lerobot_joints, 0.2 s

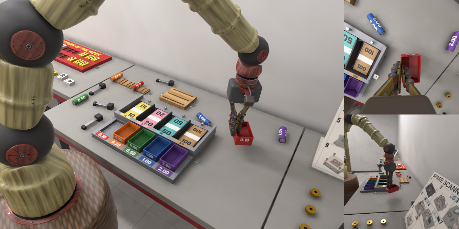R joints 5 17 27 86 0 49 -63, 632 -53 84, 1 0 -100, 85 -53 1, 2. Torso joints 191. Base. Camera 93 -507 630, 43 68 -60, 86 -51 4
{"j1.pos": 5.1, "j2.pos": 17.4, "j3.pos": 26.5, "j4.pos": 86.1, "j5.pos": 0.0, "j6.pos": 49.0, "j7.pos": -63.0, "grip.pos": 1, "t1.pos": 190.9, "forward.pos": 0.0, "left.pos": 0.0, "turn_left.pos": 0.0}

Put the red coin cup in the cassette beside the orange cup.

{"j1.pos": 3.0, "j2.pos": 11.7, "j3.pos": 26.7, "j4.pos": 90.7, "j5.pos": 0.4, "j6.pos": 49.8, "j7.pos": -58.6, "grip.pos": 0, "t1.pos": 190.9, "forward.pos": -0.1, "left.pos": -0.1, "turn_left.pos": 0.0}
